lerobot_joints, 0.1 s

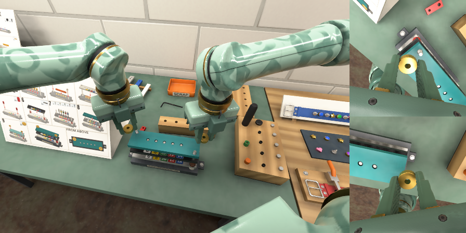R joints 106 55 -101 136 122 -99 -62, 335 -198 158, -1 2 -100, -12 -99 -2, 25. L joints 105 9 -101 92 -111 96 55, 445 -13 157, 1 0 -100, 5 -100 0, 27. Torso joints 350. Base. Head -22 49. Camera 134 -30 524, 61 -25 -75, -38 -93 0
{"right_j1.pos": 105.9, "right_j2.pos": 54.7, "right_j3.pos": -101.4, "right_j4.pos": 136.1, "right_j5.pos": 122.2, "right_j6.pos": -99.2, "right_j7.pos": -61.8, "right_grip.pos": 23, "left_j1.pos": 104.9, "left_j2.pos": 9.4, "left_j3.pos": -101.1, "left_j4.pos": 91.7, "left_j5.pos": -111.0, "left_j6.pos": 95.7, "left_j7.pos": 55.0, "left_grip.pos": 24, "t1.pos": 349.8, "forward.pos": 0.0, "left.pos": 0.0, "turn_left.pos": 0.0, "pan.pos": -22.2, "tilt.pos": 48.6}

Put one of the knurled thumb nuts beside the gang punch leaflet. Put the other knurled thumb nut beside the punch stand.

{"right_j1.pos": 100.9, "right_j2.pos": 63.5, "right_j3.pos": -101.0, "right_j4.pos": 132.4, "right_j5.pos": 118.0, "right_j6.pos": -99.4, "right_j7.pos": -75.7, "right_grip.pos": 0, "left_j1.pos": 102.3, "left_j2.pos": 15.1, "left_j3.pos": -100.2, "left_j4.pos": 98.6, "left_j5.pos": -115.3, "left_j6.pos": 96.5, "left_j7.pos": 81.2, "left_grip.pos": 0, "t1.pos": 349.7, "forward.pos": 0.0, "left.pos": -0.1, "turn_left.pos": 0.0, "pan.pos": -22.3, "tilt.pos": 48.5}
